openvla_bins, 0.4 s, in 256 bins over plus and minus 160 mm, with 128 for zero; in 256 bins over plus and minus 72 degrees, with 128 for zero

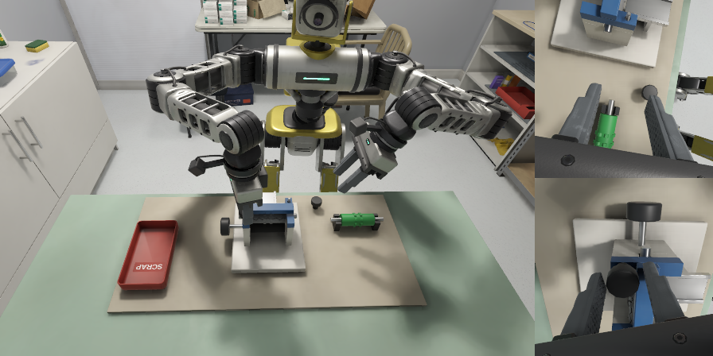R -48 71 656, -2 71 71, -28 -68 68, 38. L 166 2 678, -51 61 60, -2 -71 71, 44. Camera 1498, 2 -71 -71

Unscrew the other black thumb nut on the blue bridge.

128 128 128 128 130 130 0 128 128 128 128 128 128 102
